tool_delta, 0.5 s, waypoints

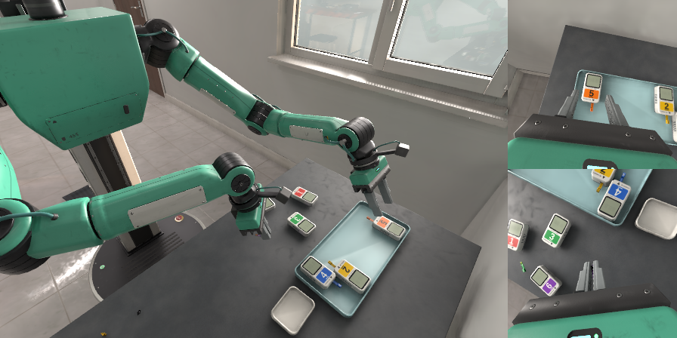R 19 531 403, 32 95 2, -13 6 -99, 5. L 332 514 475, 42 82 -39, -70 2 -71, 51. Camera 589, -1 63 78, 100 2 0

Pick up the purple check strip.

R482492494475497593495 L485496445501496501500
